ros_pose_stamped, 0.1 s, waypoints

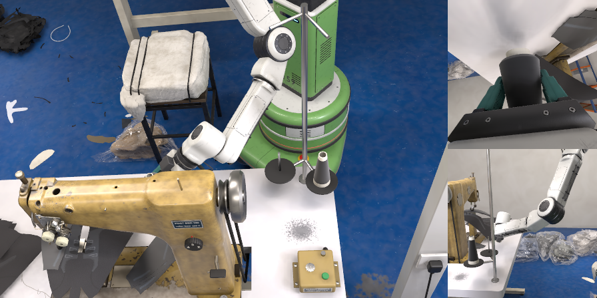R 763 188 87, 74 -31 -60, 45 89 8, 67. Camera 1032 990 1230, -34 -52 -78, -73 67 -13
pose: {position: {x: 0.7627, y: 0.1877, z: 0.0873}, orientation: {x: 0.223, y: 0.865, z: -0.067, w: 0.444}}
gripper: {position: 0.0674}

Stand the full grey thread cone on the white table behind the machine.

pose: {position: {x: 0.7685, y: 0.1853, z: 0.0882}, orientation: {x: 0.176, y: 0.867, z: -0.086, w: 0.458}}
gripper: {position: 0.0615}
